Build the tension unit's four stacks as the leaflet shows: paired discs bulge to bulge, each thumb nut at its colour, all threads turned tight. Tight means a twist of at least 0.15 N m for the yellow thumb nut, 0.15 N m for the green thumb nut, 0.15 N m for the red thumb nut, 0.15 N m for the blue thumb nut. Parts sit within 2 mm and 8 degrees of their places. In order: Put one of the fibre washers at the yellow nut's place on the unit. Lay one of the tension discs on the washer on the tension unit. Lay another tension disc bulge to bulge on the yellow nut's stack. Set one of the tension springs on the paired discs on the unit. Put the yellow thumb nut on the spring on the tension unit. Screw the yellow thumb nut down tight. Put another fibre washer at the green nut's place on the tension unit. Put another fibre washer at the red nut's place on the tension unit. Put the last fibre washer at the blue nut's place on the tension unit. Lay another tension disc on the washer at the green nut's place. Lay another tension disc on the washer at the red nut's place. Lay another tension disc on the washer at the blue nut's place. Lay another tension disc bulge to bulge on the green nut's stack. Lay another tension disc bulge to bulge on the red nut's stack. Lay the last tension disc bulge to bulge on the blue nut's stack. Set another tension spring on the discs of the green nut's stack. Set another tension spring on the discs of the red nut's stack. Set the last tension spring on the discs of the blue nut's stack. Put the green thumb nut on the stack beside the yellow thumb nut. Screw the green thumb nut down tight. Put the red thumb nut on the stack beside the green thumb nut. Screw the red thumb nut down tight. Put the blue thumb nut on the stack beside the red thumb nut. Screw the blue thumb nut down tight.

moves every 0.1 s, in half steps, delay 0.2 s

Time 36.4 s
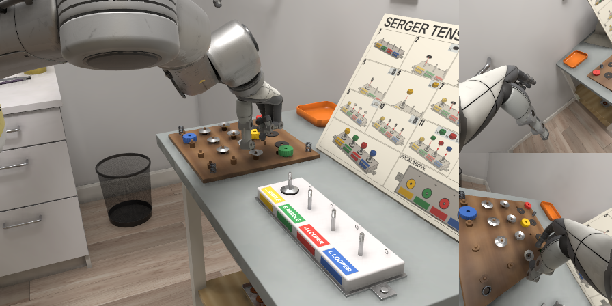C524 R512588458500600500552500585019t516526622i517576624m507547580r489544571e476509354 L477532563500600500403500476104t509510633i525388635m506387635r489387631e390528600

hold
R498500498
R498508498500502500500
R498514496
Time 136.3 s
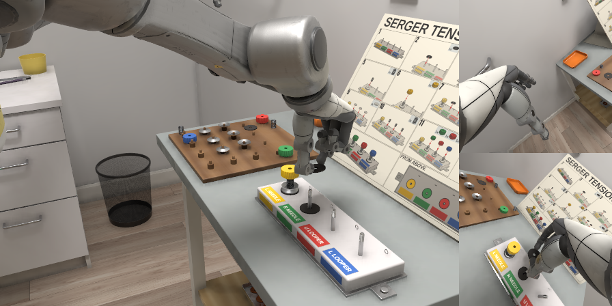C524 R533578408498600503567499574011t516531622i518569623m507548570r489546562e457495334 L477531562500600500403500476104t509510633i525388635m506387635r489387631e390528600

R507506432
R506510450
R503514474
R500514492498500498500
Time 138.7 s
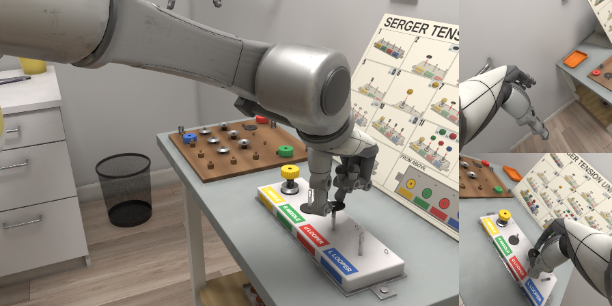C524 R535582389499600502567499574011t517532622i518570624m507548570r489546562e450500325 L477531562500600500403500476104t509510633i525388635m506387635r489387631e391528600

R496506500t500505498i501495498
R496508500
R496510500t500505498
R498510500t500505499
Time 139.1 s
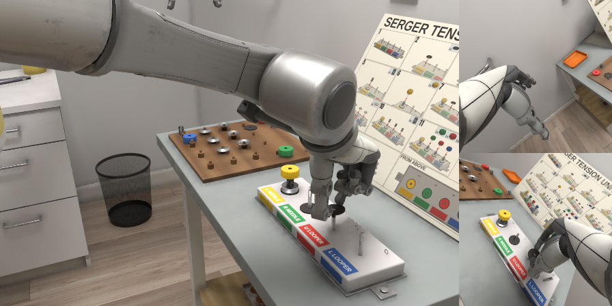C524 R535583389498600506567497574011t517531622i518569624m507548570r489546562e450502324 L477531562500600500403500476104t509510633i525388635m506387635r489387631e391528600

R498508500t500505499
R498508500t500505499
R498506500t500505499
R498506500t500505499
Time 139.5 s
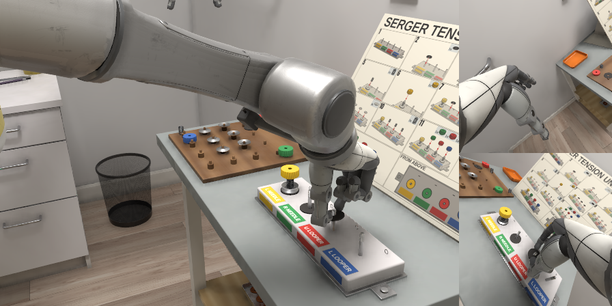C524 R535586389497600506567497574011t517532622i518569624m507548570r489546562e451502324 L477531562500600500403500476104t509510633i525388635m506387635r489387631e391528600

R498510498t500505498
R498514498t500505499
R498520498t500505499
R498526498t500505499
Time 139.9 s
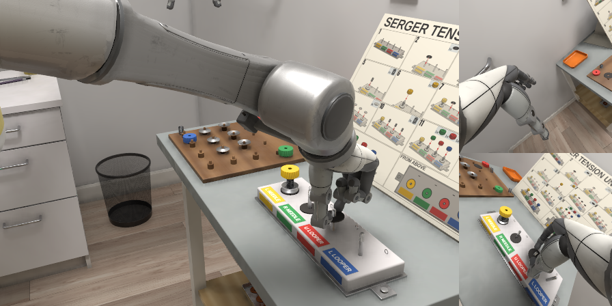C524 R535586389498600506567497574011t517532622i518569623m507548570r489546562e451503325 L477531562500600500403500476104t509510633i525388635m506387635r489387631e391528600

R500522500t500504499e512502509
R498510500t500504499i501494498
Rt500504499
Rt499503499i500496498
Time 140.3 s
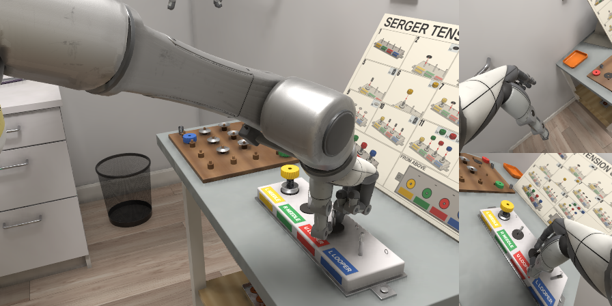C524 R535591389497600506567497574010t517532622i518569624m507548570r489546562e452504325 L478531562500600500403500476104t509510633i525388635m506387635r489387631e391528600

Rt499503500i500496499m500500502r501499502
Rt499503500m500500503
Rt499502499i500497499m500500502
Rt500501499i500499499m500500499r499500499
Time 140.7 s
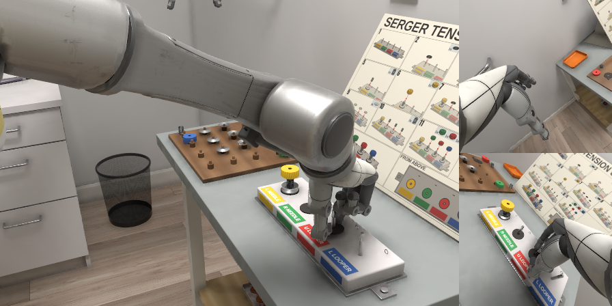C524 R535591389497600506567497574010t517532622i518569624m507548571r489546563e453504326 L477531562500600500403500476104t509510633i525388635m506387635r489387631e390528600

Rt500500499i500501500m500500498r499501498
Rt500499500m500500498
Rt500498500i500501500
Ri500502500r500500501
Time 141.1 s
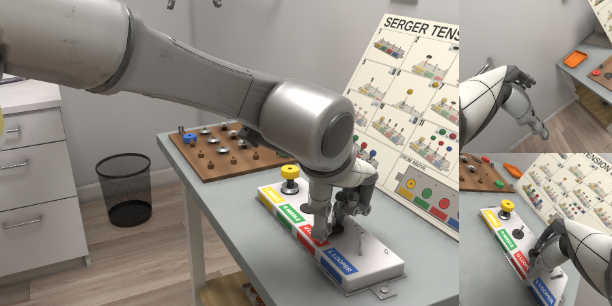C524 R535591389497600506567497574011t517532622i518570624m507548571r489546562e453504325 L477531562500600500403500476104t509510633i525388635m506387635r489387631e390528600

Rt499495500i499505499m500499505r500498505
Rt499495500i499505499m500500507r500499506
Rm500500507r501499506
Ri500502500m500500505r501499504
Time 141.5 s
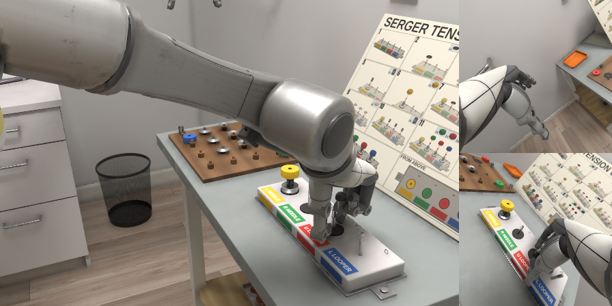C524 R535591389497600506567497574016t516528622i517573623m507547573r489545565e452504325 L477531562500600500403500476104t509510633i525388635m506387635r489387631e390528600

Rr500499503
Rm500500502r500499502
R496494500
R496480500
R498464500
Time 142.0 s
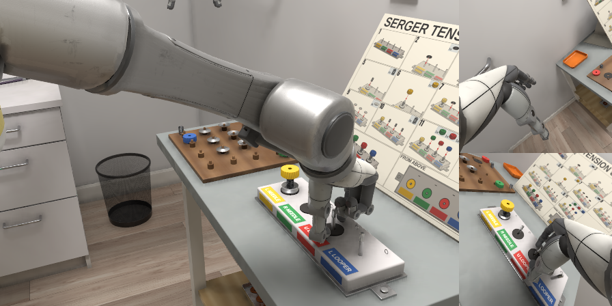C524 R535591389497600506567497574020t516526622i517576623m507547579r489544571e452504325 L477531562500600500403500476104t509510633i525388635m506387635r489387631e390528600

R498452500
R498446502500498500500
R495446518500492500500
R490456538500486502500
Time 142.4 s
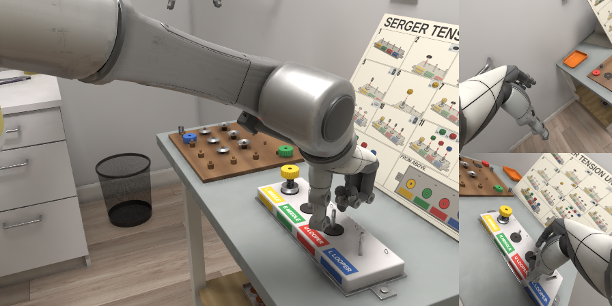C524 R535585389498600506567497574020t516526622i517576623m507547580r489543571e451502324 L477531562500600500403500476104t509510633i525388635m506387635r489387631e390528600

R483474571500478502500e529488533
R478490595500472502500e542490544
R473498615498468502500e555496556
R471500623500466504500e559502561
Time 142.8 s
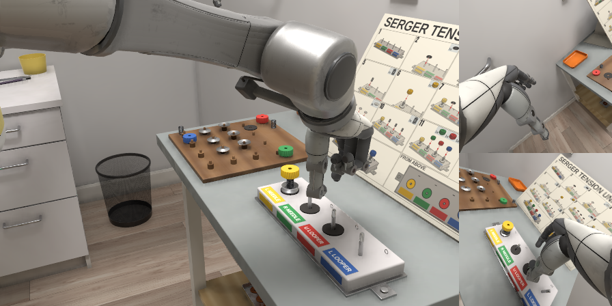C524 R534577396496600506560497580020t516526622i517576623m507547580r489543571e452500326 L477531562500600500403500476104t509510633i525388635m506387635r489387631e391528600

R470502625500466504500e561506569
R470504625500466504500e561510575
R470506627500464502500e562514581
R470508627500464502500e560520585
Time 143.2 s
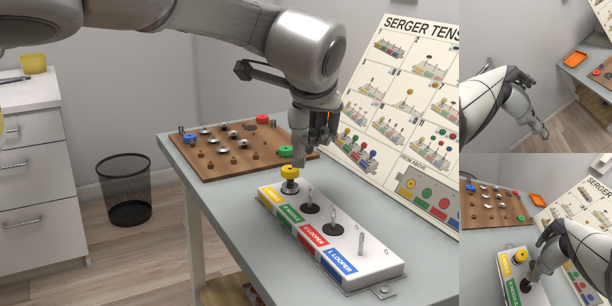C524 R529577417493600504543499590020t516526622i517576623m507547580r489543571e463499338 L477531562500600500403500476104t509510633i525388635m506387635r489387631e391528600

R470510625502466502500e558524592
R470512625502466504500e554530596
R472514625500466502500e551536602
R470514625500466502500e547540610
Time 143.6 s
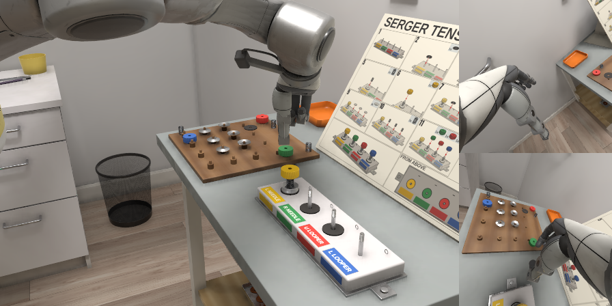C524 R522579447490600501516500599020t516526622i517576623m507547580r489543571e474502355 L477531562500600500403500476104t509510633i525388635m506387635r489387631e391528600

R469514623500466502500e539542616
R469512623502466502500e531544619
R473514615502468502500e523548619
R475514603500470502500e513544616
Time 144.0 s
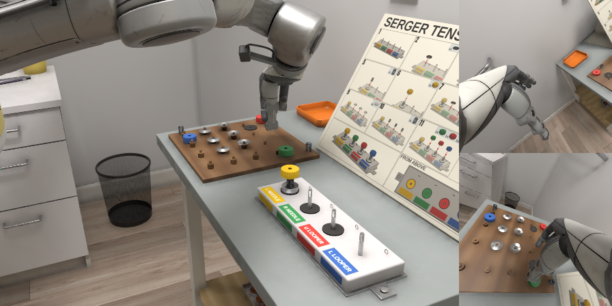C524 R517582473488599498491501600020t516526622i517576623m507547580r489543571e483509377 L477531562500600500403500476104t509510633i525388635m506387635r489387631e390528600

R478512585500476502500e504540598
R483512567502482502500e500534580
R490514540502488500500
R493518518500492500500
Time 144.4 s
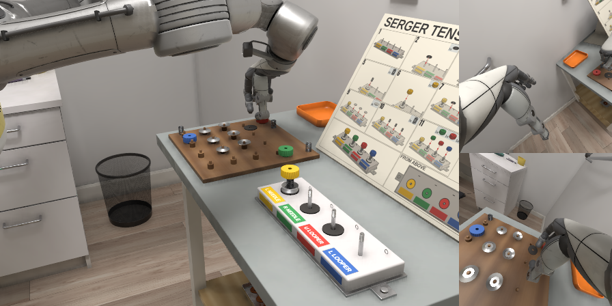C524 R512585495487599495470501595020t516526622i517576623m507547580r489543571e487517400 L477532563500600500403500476104t509510633i525388635m506387635r489387631e390528600

R496512504
R498504500
hold
hold
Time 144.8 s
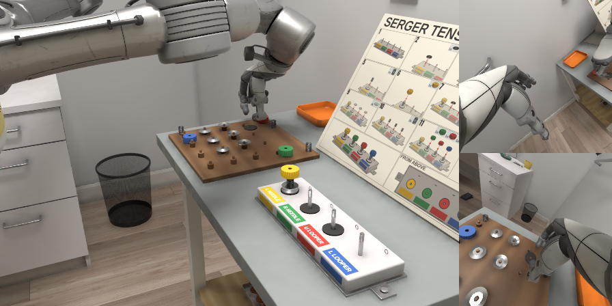C524 R510588501486599494464500593020t516526622i517576623m507547580r489543571e487521407 L477532562500600500403500476104t509510633i525388635m506387635r489387631e391528600

hold
hold
R500498496
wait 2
R498498496
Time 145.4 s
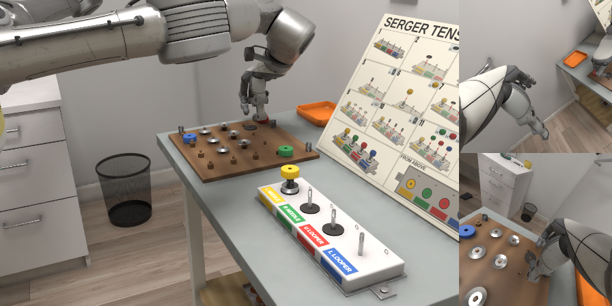C524 R511589501486599495464500593020t516526622i517576623m507547580r489543571e487521407 L477532563500600500403500476104t509510633i525388635m506387635r489387631e390528600

hold
R498500496
R496512498
R496524500502500498500
R496528500
R498522498
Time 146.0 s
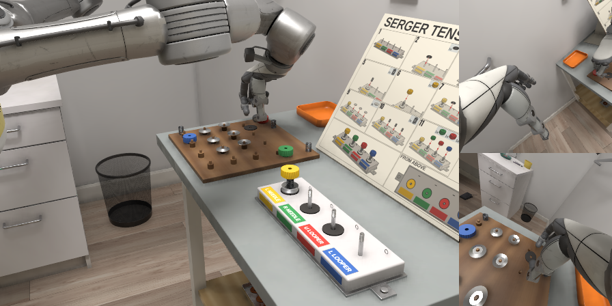C524 R510589501486599495464500593020t516526622i517576623m507547580r489543571e487521407 L477531562500600500403500476104t509510633i525388635m506387635r489387631e390528600

R498512498
hold
hold
hold
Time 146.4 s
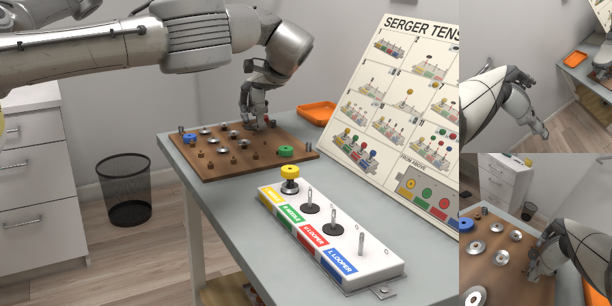C524 R510594501487599495464500593020t516526622i517576623m507547580r489543571e487524407 L477532563500600500403500476104t509510633i525388635m506387635r489387631e391528600

R498500498t500503500i500497500
R498502498t500504500i500496500
R498502498t501504500i501496500
Rt501504500i501496500
Rt500504500i500496500
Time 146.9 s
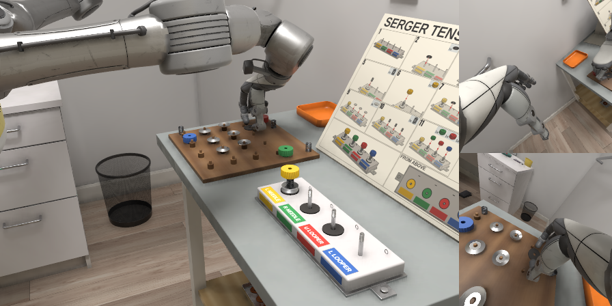C524 R510595501487599495464500593017t516528622i517574623m507547580r489543571e487525407 L477532563500600500403500476104t509510633i525388635m506387635r489387631e390528600

Rt501504500i500496500
Rt500501500i500499500
Rt500503499i500497499m500500498r500500498
R498500498t500504499i500496499m500500496r500500497
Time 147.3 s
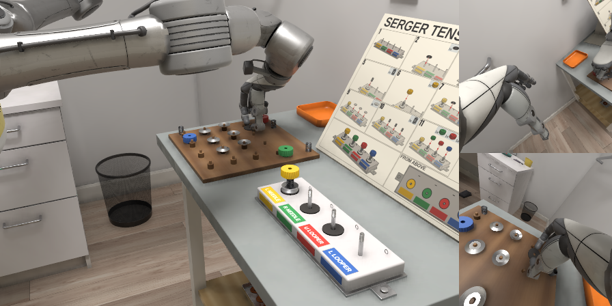C524 R510595501487599495464500593011t516531622i518570623m507547580r489543571e487525407 L477531562500600500403500476104t509510633i525388635m506387635r489387631e390528600

Rt501505499i501495499r500500497
R498498498m500500497r500500497
R498492498m500500497r500500497
R498484498m500500497r500500497
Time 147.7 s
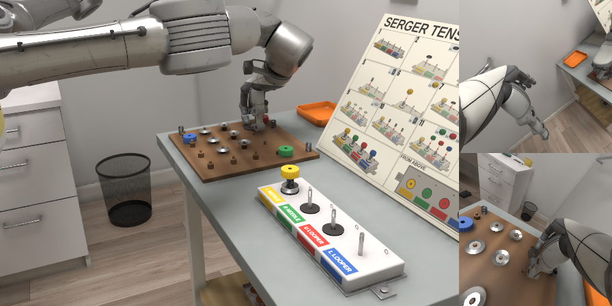C524 R510595501487599495464500593011t516531622i518570624m507547576r489543568e487525407 L477531562500600500403500476104t509510633i525388635m506387635r489387631e391528600

R498476498t500506499i500495498m500500497r500501497
R498472496m500500497e498484506
R501464486500502500500i501495498m500500497r500501498
R505460470m500501498r500501498
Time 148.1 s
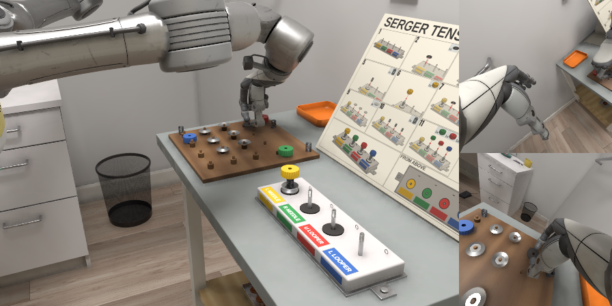C524 R510592501487599495464500593010t517532623i518569624m507547572r489544564e487523407 L477532562500600500403500476104t509510633i525388635m506387635r489387631e391528600

R511466441502504498500
R518476417502504498500e501482428
R523480395500506498500e498484414
R527482383500506496500e494486406
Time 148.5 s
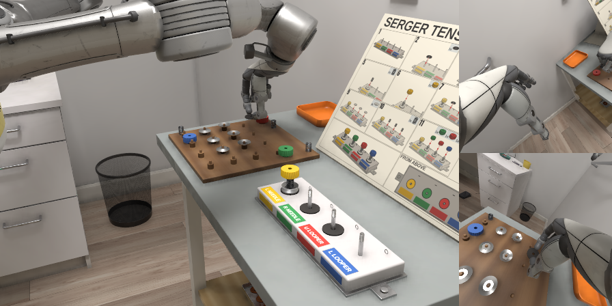C524 R512585493488599496466500594011t517532623i518569624m507548570r489545562e487518401 L477532563500600500403500476104t509510633i525388635m506387635r489387631e390528600

R528482375500506496500e488488400
R528482373500506498500e482490403
R528482373500506498500e480496409
R528484373500506498500e476498413
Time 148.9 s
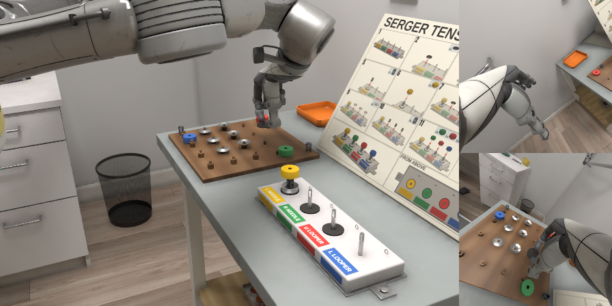C524 R518582470491600497470500595011t517532623i518569624m507548570r489545562e485514380 L477531562500600500403500476104t509510633i525388635m506387635r489387631e390528600

R528486373500506498500e472498419
R528486373500506498500e471498425
R528490373500506498500e469504429
R530492373500506498500e469504437
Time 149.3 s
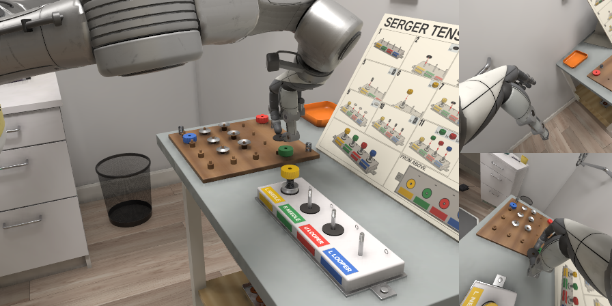C524 R523579447493600498474500597011t517532623i518569624m507548570r489545562e480512361 L477531562500600500403500476104t509510633i525388635m506387635r489387631e390528600

R530496373500506496500e469504443
R528498373500506496500e472506449
R528498373500508498500e474510455
R528498375500508498500e478512463
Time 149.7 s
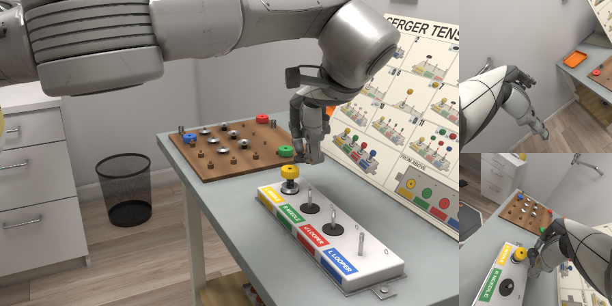C524 R530578418495600499479500598011t517532623i518569624m507548570r489545562e473512346 L477531562500600500403500476104t509510633i525388635m506387635r489387631e390528600

R529500377500506496500e481512469
R527500383500506496500e485510477
R523500397
R518500411498504498500
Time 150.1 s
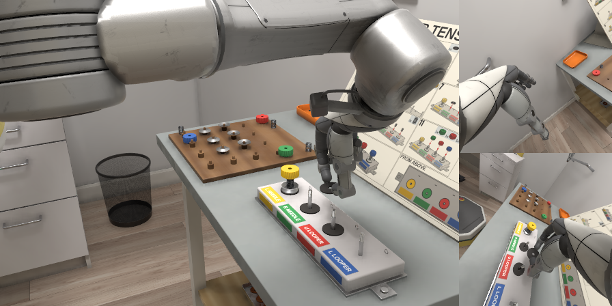C524 R536578392497600501484499599011t517532623i518569624m507548570r489545562e467514336 L477531562500600500403500476104t509510633i525388635m506387635r489387631e390528600

R513506433498504498500
R510510452
R505514474500502498500
R502514492
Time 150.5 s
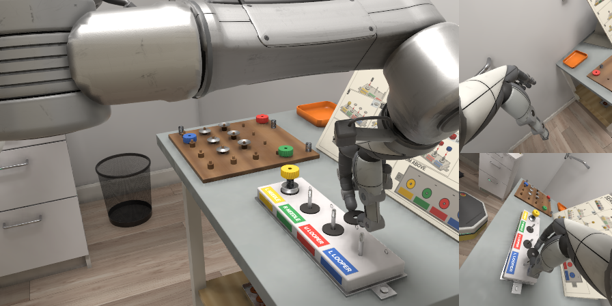C524 R540579376499600501487499599011t517532623i518569624m507548570r489545562e464516333 L477531562500600500403500476104t509510633i525388635m506387635r489387631e390528600

R498510500
hold
hold
R498498500
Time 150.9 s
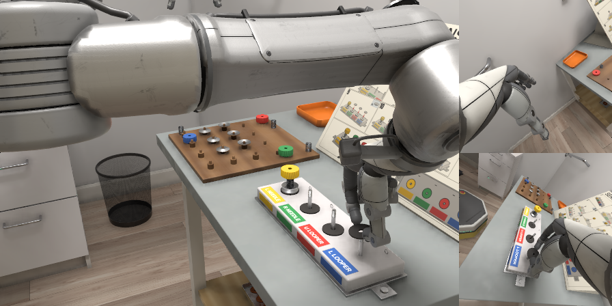C524 R541582373499600501487499599011t517532623i518569624m507548570r489545562e464518333 L477531562500600500403500476104t509510633i525388635m506387635r489387631e390528600

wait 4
R496498502
R496498504
hold
hold
hold
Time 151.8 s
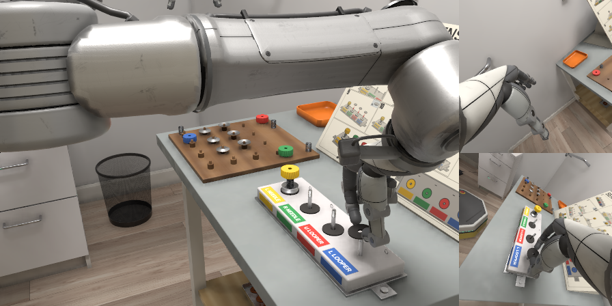C524 R541582374499600501487499599011t517532623i518569624m507548570r489545562e464518332 L477531562500600500403500476104t509510633i525388635m506387635r489387631e390528600

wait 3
R500498502
R502498504
R502500502
R500502500
R498502500
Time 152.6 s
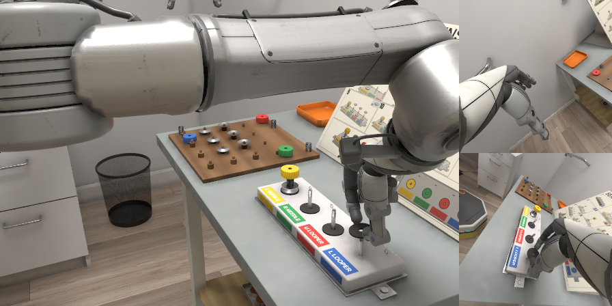C524 R542582374499600501487499599011t517532623i518569624m507548570r489545562e465518333 L477531562500600500403500476104t509510633i525388635m506387635r489387631e390528600

R498504500
R498506500
R498506500
R496508500e506498508
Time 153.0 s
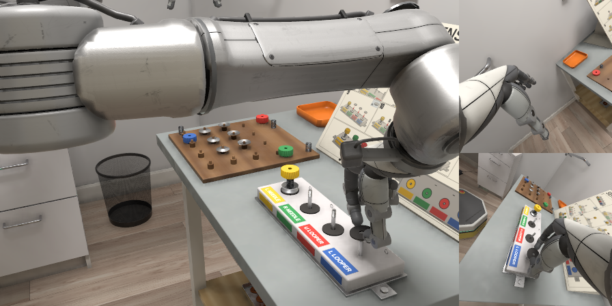C524 R542583374499600501487499599011t517532623i518569624m507548570r489545562e465519333 L477531562500600500403500476104t509510633i525388635m506387635r489387631e390528600

R496510500e506500508
R496508500
R496508500
R498506500
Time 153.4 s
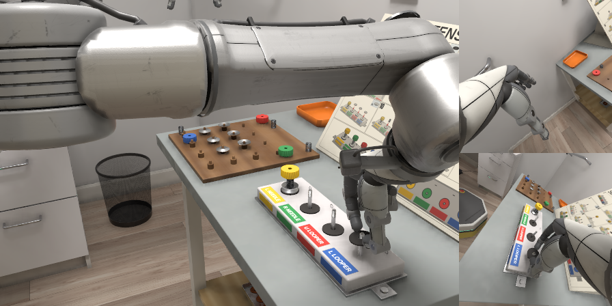C524 R542585374499600501487499599011t517532623i518569624m507548570r489545562e465519333 L477531562500600500403500476104t509510633i525388635m506387635r489387631e390528600

R498506500
R500506500
R500508502
R498510502
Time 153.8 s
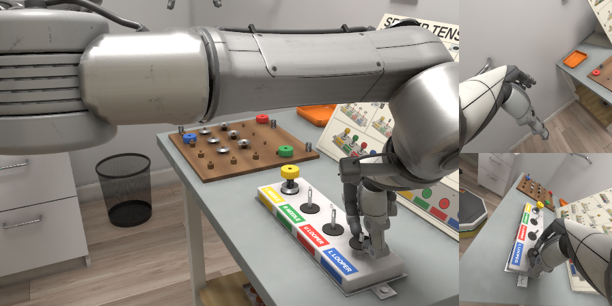C524 R542587374499600501487499599010t517532623i518569624m507548570r489545562e465520334 L477531562500600500403500476104t509510633i525388635m506387635r489387631e390528600

R496514500
R496514500
R498512500
hold
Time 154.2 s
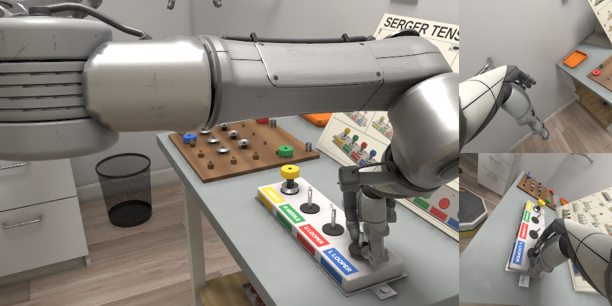C524 R542590374499600501488499599010t517532623i518569624m507548570r489545562e466521334 L477531562500600500403500476104t509510633i525388635m506387635r489387631e390528600

R498500500
hold
hold
Rt501503499i500497499
